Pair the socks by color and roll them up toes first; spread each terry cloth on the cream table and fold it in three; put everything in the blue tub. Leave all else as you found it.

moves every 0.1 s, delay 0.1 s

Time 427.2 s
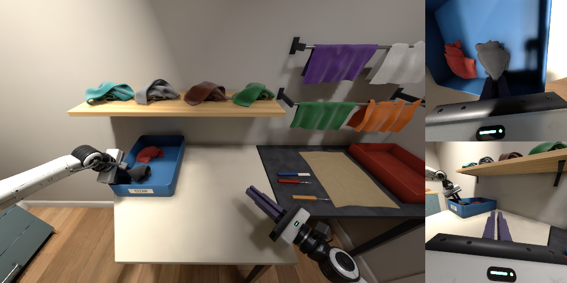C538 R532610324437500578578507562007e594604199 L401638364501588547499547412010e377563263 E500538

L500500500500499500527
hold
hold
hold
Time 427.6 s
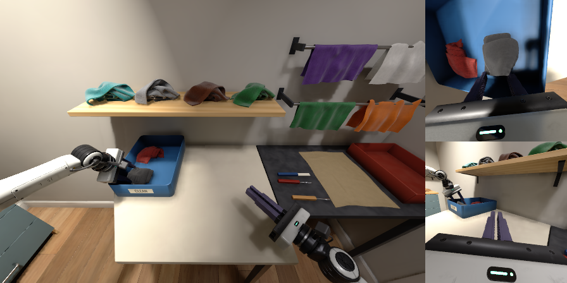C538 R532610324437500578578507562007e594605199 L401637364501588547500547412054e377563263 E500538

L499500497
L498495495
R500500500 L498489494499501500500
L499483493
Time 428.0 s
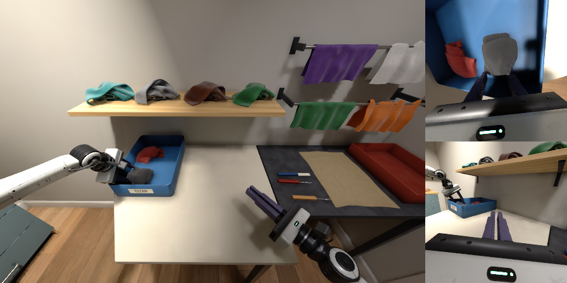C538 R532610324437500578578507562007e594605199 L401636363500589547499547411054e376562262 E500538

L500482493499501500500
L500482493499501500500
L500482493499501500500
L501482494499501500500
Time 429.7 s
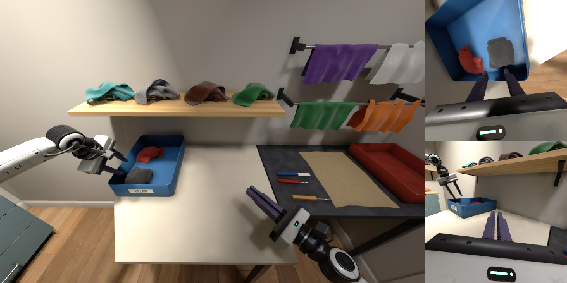C538 R532610324437500578578507562007e594605199 L401618358502590543485543411048e372555259 E500538

L502500507501513507500
L502500508501514507500
L501500509501514507500
L501500510500513507500
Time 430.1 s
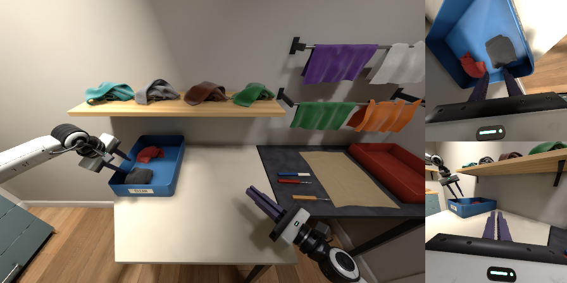C538 R532610324437500578578507562007e594604199 L402618361501590544463541417042e373555261 E500538

L502500510500513507500
L502501510501513507500
L502501511501514507500
L501500511501514507500
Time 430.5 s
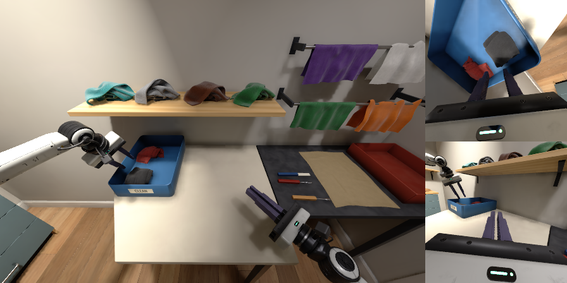C538 R532610324437500578578507562007e594604199 L403618365501589545442537427042e376555265 E500538

L501500511501513507500
L502501511501513508500
L501501513501513508500
L501503514501512508500
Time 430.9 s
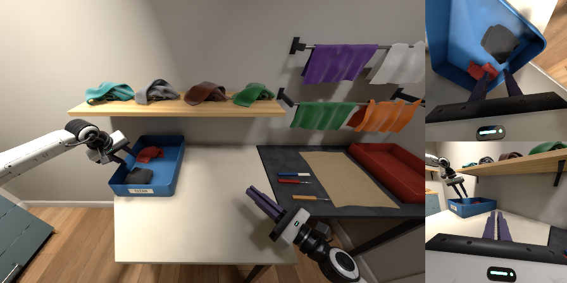C538 R532610324437500578578507562007e594604199 L404619370500589546424530442042e378556269 E500538

L501505514501512509500
L501507515500512509500
L501508516500512509500
L501508517501513509500
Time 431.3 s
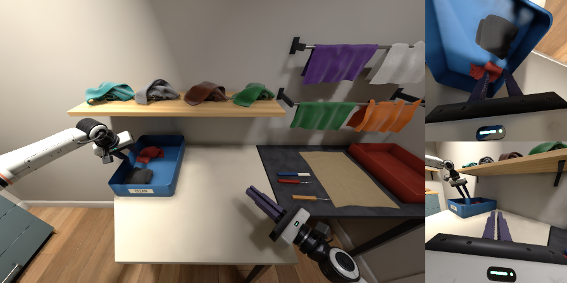C538 R532610324437500578578507562007e594605199 L404621377497589546411519458042e383556274 E500538

L501509518501513509500
L501511518501512508500
L501511519501512508500
L500509515501509507500
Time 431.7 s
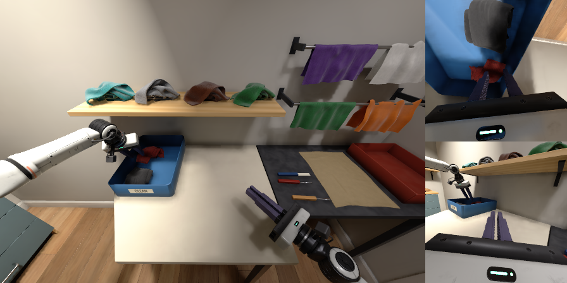C538 R532610324437500578578507562007e594604199 L405625385495588548403507476042e389558280 E500538

L501506510501506505500
L500503505501504503500
L500501502
hold
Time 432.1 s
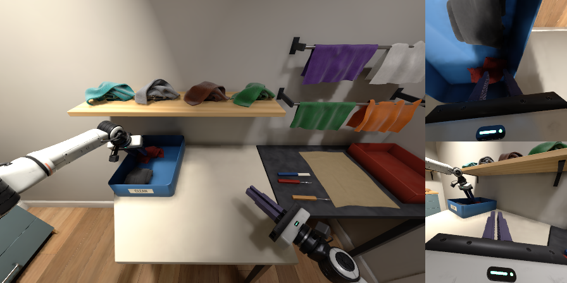C538 R532610324437500578578507562007e594604199 L405628390493587550401500487042e394559283 E500538

hold
L501503501500500500503
L501506503
L502509505
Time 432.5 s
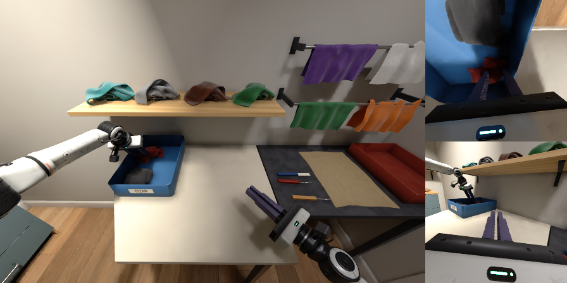C538 R532610324437500578578507562007e594605199 L405628390493586550401499488042e394559284 E500538

L502511507500499499500
L502513507
L501513507
L501512507
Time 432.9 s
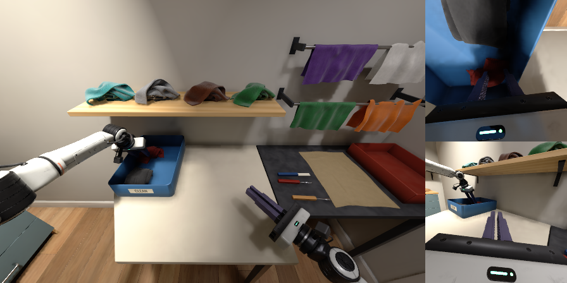C538 R532610324437500578578507562007e594604199 L406633393494587549401500487045e399561286 E500538

L501512507500500500497
L501510505500500500490
L500508503500500501490
L500505502500500501508
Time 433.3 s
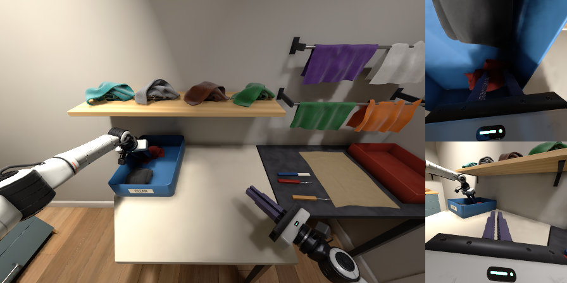C538 R532610324437500578578507562007e594604199 L406638395494587549401501487037e405563289 E500538

hold
hold
hold
hold
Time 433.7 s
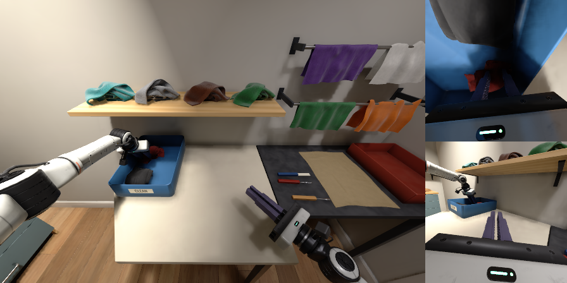C538 R532610324437500578578507562007e594605199 L406639396493587550401500487035e406563290 E500538

hold
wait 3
L500502501
L500503502
L500504502
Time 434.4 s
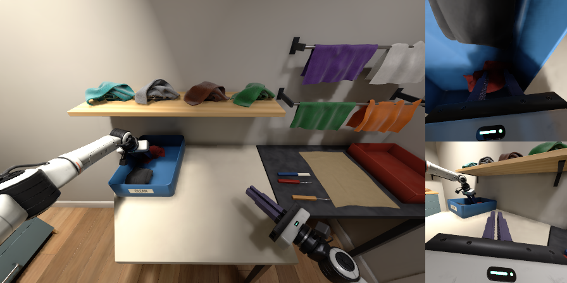C538 R532610324437500578578507562007e594605199 L406639396493587550401500487045e406563290 E500538

L500505502
L499505501
hold
L499505500
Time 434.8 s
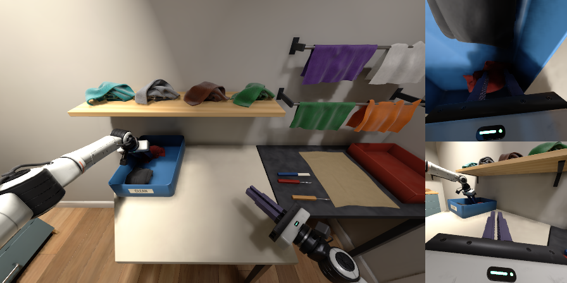C538 R532610324437500578578507562007e594605200 L406640397494586550401500487045e408563291 E500538

L499506500
hold
hold
L499506500499500500497
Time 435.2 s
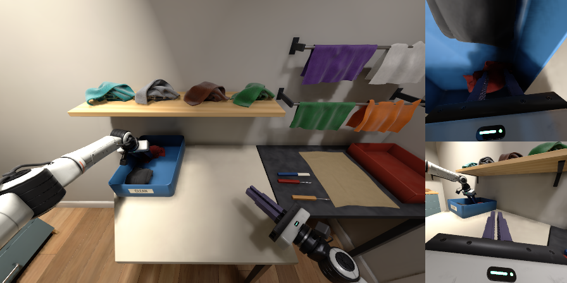C538 R532610324437500578578507562007e594605200 L406640397494586550401501487045e408564291 E500538

hold
hold
L499506500499500501497
hold
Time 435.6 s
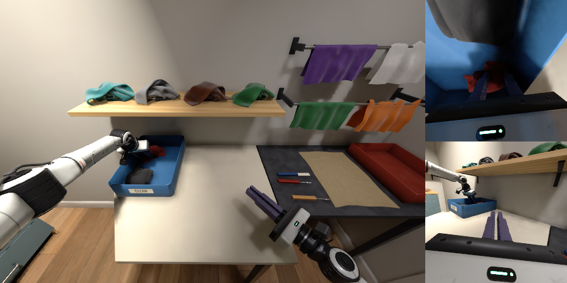C538 R532610324437500578578507562007e594605200 L406640397495586550401501487039e408564291 E500538

L499506500499499501497
hold
L498507499499500501497
hold
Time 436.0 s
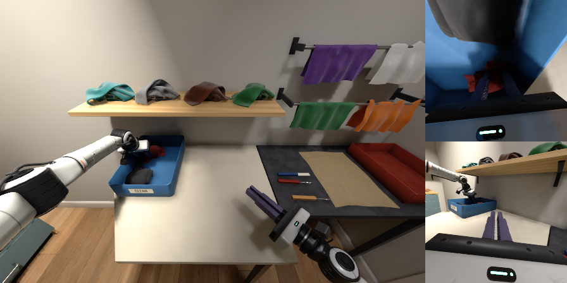C538 R532610324437500578578507562007e594605200 L407640398494586550401501487033e409564291 E500538

L498507499499499501497
hold
L498507499499500501497
hold
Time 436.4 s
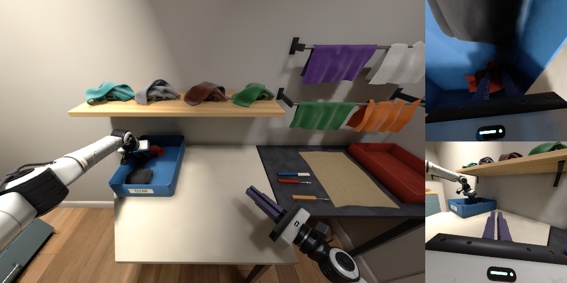C538 R532610324437500578578507562007e594605200 L407640398494586550401501487028e409564291 E500538

L498507499499500501497
hold
L498507499499499501497
hold
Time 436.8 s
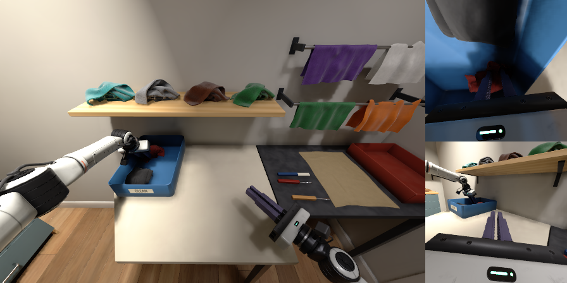C538 R532610324437500578578507562007e594605200 L407640398494586550401501487023e409564291 E500538

L498507499499500500497
hold
L498507499499500501497
hold
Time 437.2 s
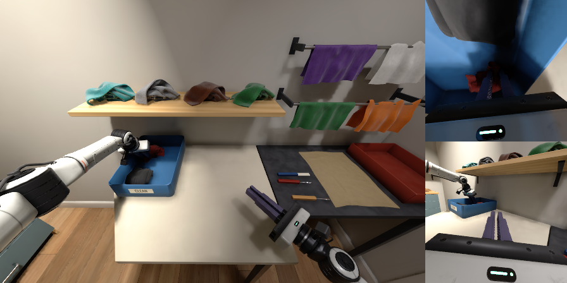C538 R532610324437500578578507562007e594605200 L406640398494586550401501487018e409564291 E500538

L498507498499499500497
hold
L498508499498500500497
hold
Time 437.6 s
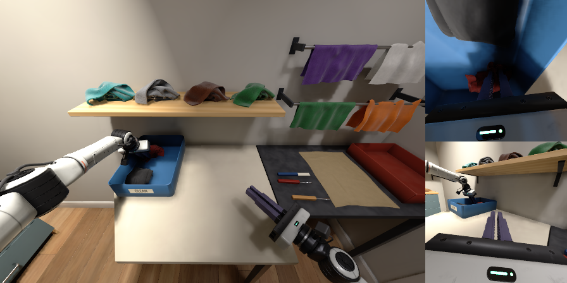C538 R532610324437500578578507562007e594605200 L406640398494586550401501487014e409564291 E500538

L499507498499500501497
hold
L499507498499500500497
hold
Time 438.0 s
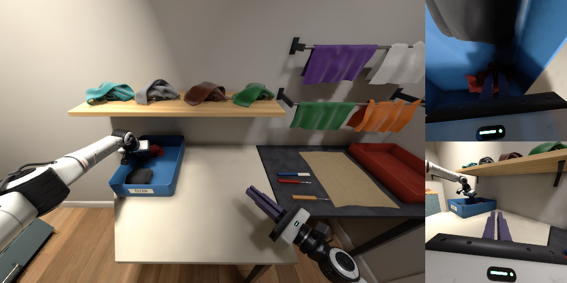C538 R532610324437500578578507562007e594605200 L406640398494586550401500487008e410564291 E500538

L499508499499500500497
hold
L499507498
hold
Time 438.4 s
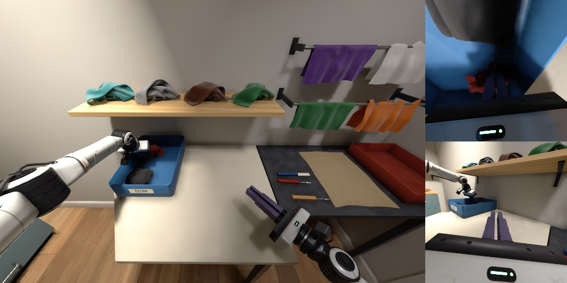C538 R532610324437500578578507562007e594605200 L406640398494586550401500487005e410564292 E500538

hold
L499508498499499500508
hold
L499508498498500500500
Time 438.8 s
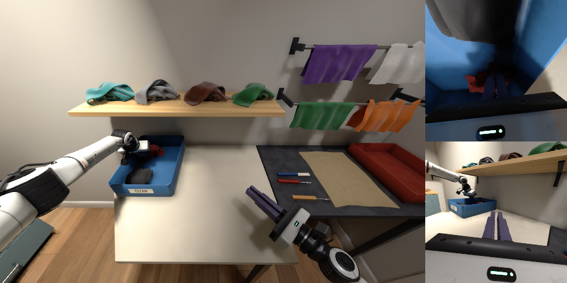C538 R532610324437500578578507562007e594605200 L406640398493586551401500487005e409564291 E500538

hold
hold
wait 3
L499507498499500500492
hold
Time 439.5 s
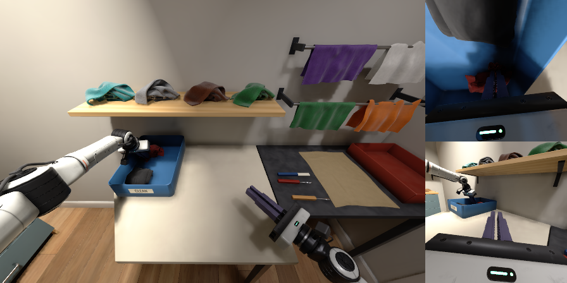C538 R532610324437500578578507562007e594605200 L406640398494586550401500487005e410564292 E500538

hold
hold
hold
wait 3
L499505497
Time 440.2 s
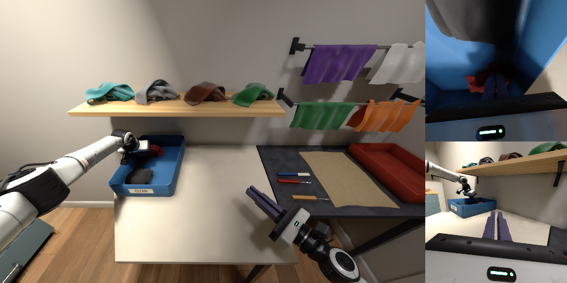C538 R532610324437500578578507562007e594605200 L406640398494586550401500487004e410564291 E500538

L499501495
L500496492498500500500
L501491491
L502487491499499500500
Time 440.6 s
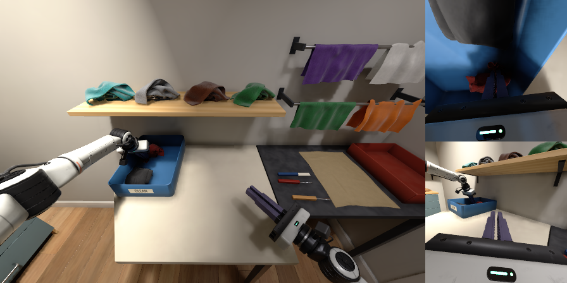C538 R532610324437500578578507562007e594604199 L406639395493587549401500487004e406563290 E500538

L502486491500498500500
L503487492500497500500
L504488492500497500500
L506488491500498500500
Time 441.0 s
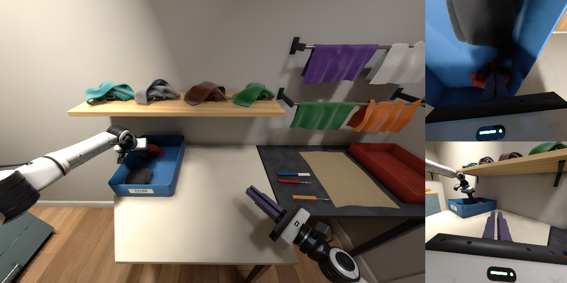C538 R532610324437500578578507562007e594604199 L408633391492587549401500484004e399561287 E500538

L505489491500498500500
L505491493500498500500
L504494495499498500500
L503497498
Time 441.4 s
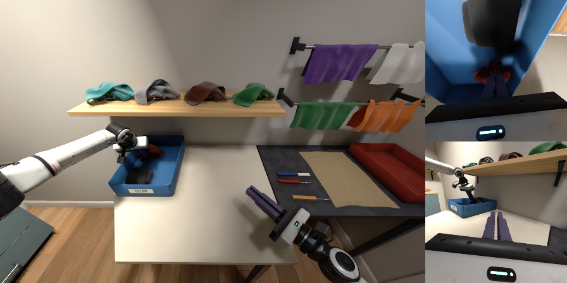C538 R532610324437500578578507562007e594604199 L410629388490587548402499481004e395559284 E500538

L501499500
L500500500
hold
hold
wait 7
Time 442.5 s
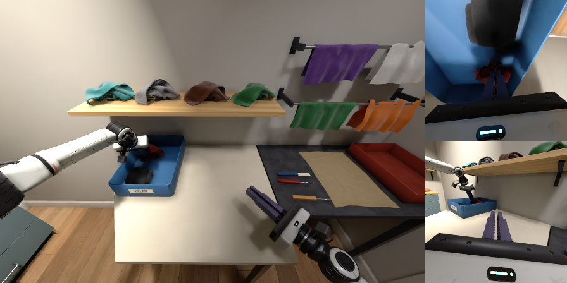C538 R532610324437500578578507562007e594604199 L410628388490587548402499480004e395558284 E500538

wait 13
L500501500501500499518
hold
L500502500501500500500
L500502500501500500500
hold
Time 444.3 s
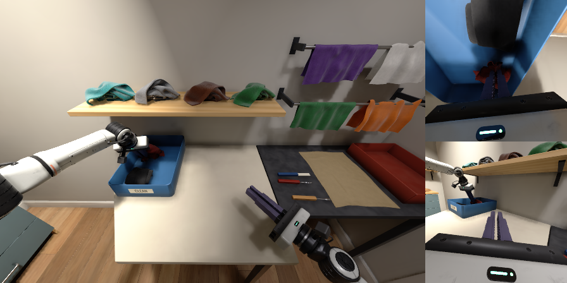C538 R532610324437500578578507562007e594605199 L410629388490587549402500480019e394559284 E500538

hold
hold
hold
hold
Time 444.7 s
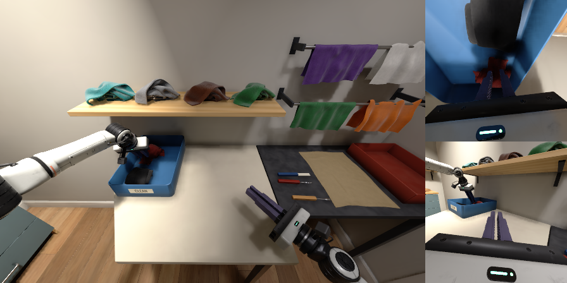C538 R532610324437500578578507562007e594605199 L410629388491587549402501480022e394559284 E500538

hold
L503495497
L505491495500500501500
L503493496
hold
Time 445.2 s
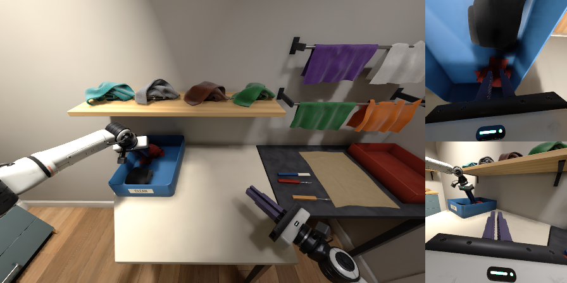C538 R532610324437500578578507562007e594604199 L411627386490586549402500480022e393558283 E500538

hold
hold
hold
L506499501500500501528
L511498502500499502500
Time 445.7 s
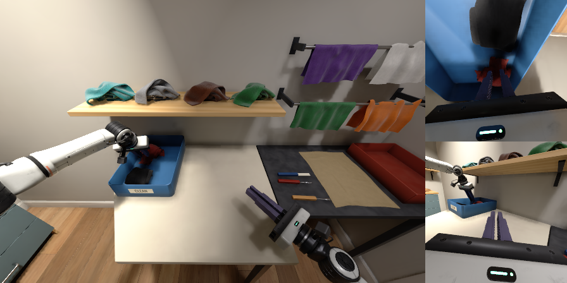C538 R532610324437500578578507562007e594605199 L412626386490586549402500480022e393558283 E500538

L515498503501499503500
L518498504501499504500
L516499506500499505500
L514500507500499505500
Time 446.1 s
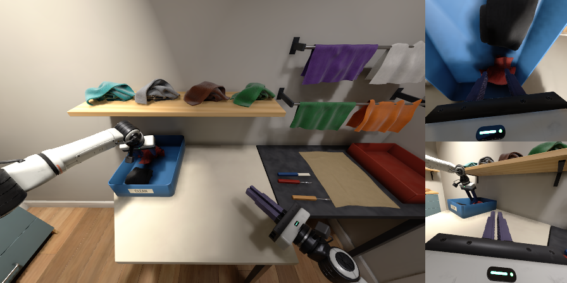C538 R532610324437500578578507562007e594605199 L418626387485585550402496479050e397558286 E500538

L511502507500499504500
L509503509
L507509511
L506514511501500500500
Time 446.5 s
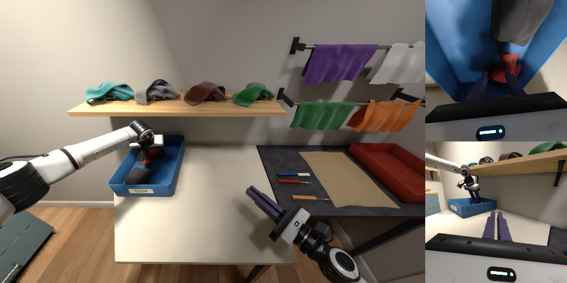C538 R532610324437500578578507562007e594604199 L423626391480585549403490478050e404558290 E500538

L504514509
L501510507
L500506504
hold
